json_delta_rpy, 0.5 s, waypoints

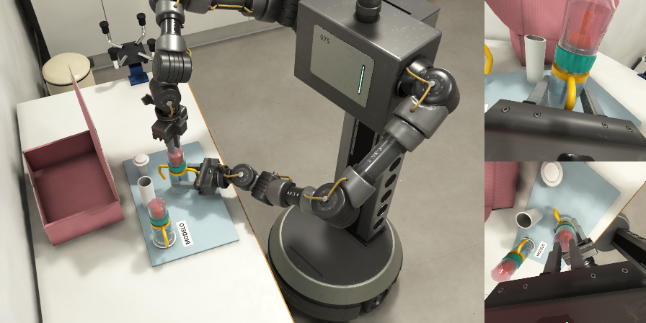R 568 -213 199, 0 0 -100, -93 -38 0, 16. L 568 -213 68, 61 -78 -17, -79 -62 0, 56. Base. Camera 1106 753 1366, -42 -51 -75, -76 65 -2

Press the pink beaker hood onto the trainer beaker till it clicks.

{"right": {"position": {"x": -0.1, "y": 0.4, "z": -17.9}, "rotation": {"roll": 0.1, "pitch": 0.0, "yaw": -0.2}, "grip": 0.12}, "left": {"position": {"x": -0.4, "y": -0.3, "z": -0.7}, "rotation": {"roll": 0.1, "pitch": 0.2, "yaw": 0.0}, "grip": 0.47}, "base": {"forward": -0.1, "left": 0.0, "turn_left": 0.0}}
